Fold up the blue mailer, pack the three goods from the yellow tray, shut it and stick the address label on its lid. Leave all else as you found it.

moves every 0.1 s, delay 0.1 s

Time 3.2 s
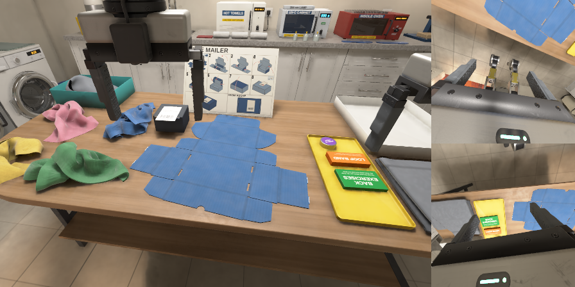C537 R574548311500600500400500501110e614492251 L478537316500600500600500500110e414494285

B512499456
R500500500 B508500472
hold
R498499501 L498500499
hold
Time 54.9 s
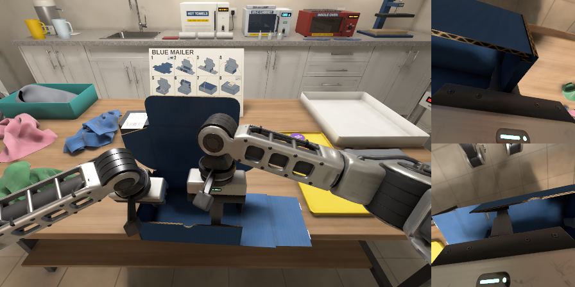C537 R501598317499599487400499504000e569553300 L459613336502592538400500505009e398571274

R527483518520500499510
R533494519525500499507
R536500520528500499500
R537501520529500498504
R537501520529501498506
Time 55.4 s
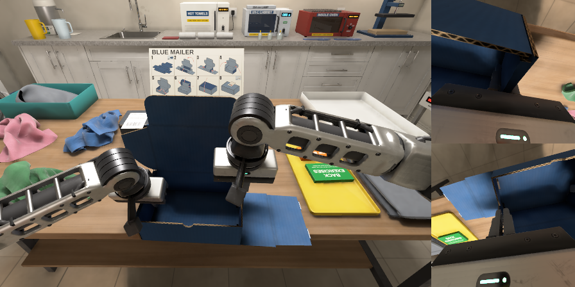C537 R517592327501595530400499504005e589550294 L458613336502592538400500505009e398571274

R538501519529501498500
R541505515530500498500
R543511509531500497500e538510464
R543517501530501496500e533509464
R542522493528502496500e527512464
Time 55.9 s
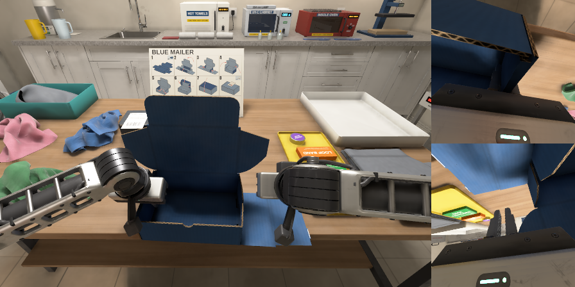C537 R540596335505564577400502505010e609554277 L458614336502592539400500505009e398571274

R539524485527502496503e521518464
R533524474526501496500e514521466
R527522465525500497495e508521471
R521521458524500497500e502522477
R514524460521499499500e494526484
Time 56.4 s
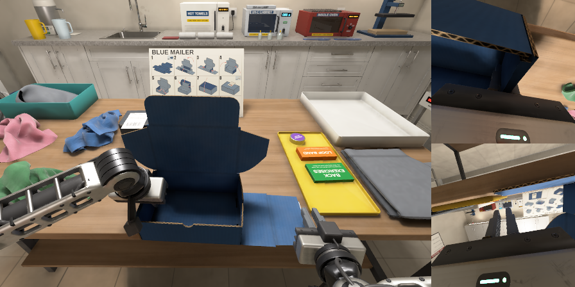C537 R559609321510520597401505509006e616564259 L458613336502592538400500505009e398571274

R504537476516496502500e486529494
R498542493510495503500e481528501
R497525499
R499506500501500501500
hold
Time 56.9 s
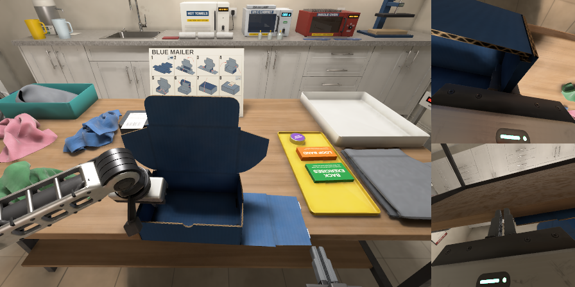C537 R560625311504499600400501504006e610575258 L458613336502592538400500505009e398571274

hold
R500500501
R499500501500500500528
R483499502
R461497504500500500540
R449496505499500500540e470521516
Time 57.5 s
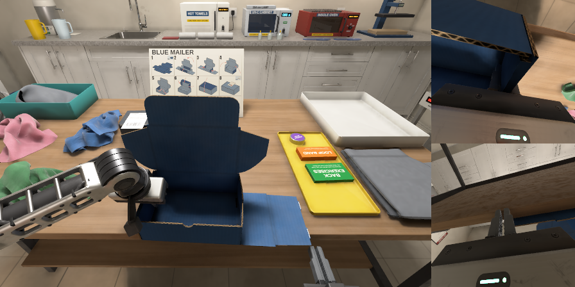C537 R555625312505499600400500505006e605579260 L458613336502592539400500505009e398571274

R446496505499500500540e465521517
R462497504500500500530
R485499501
hold
hold
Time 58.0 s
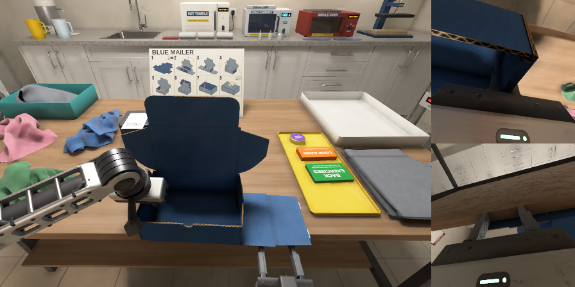C537 R536623314505500600400500505062e595586265 L458613336502592539400500505009e398571274

hold
hold
R500494503
R501488505500500498500
R501484504499500488500
R500481501499500478500
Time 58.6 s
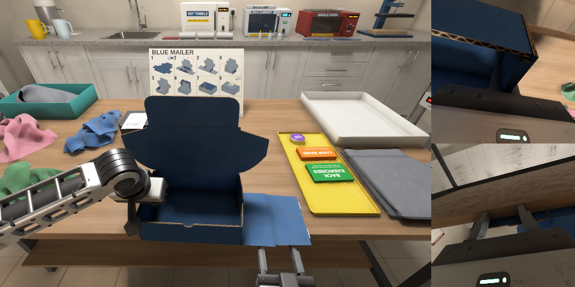C537 R536620315505500600400504505062e597584266 L458613336502592539400500505009e398571274

R499480500499500474500
R497480500499500473500e505495502
R494480501499500473500
R492481501499499473500e500498503
R490482501499499473500e498500501
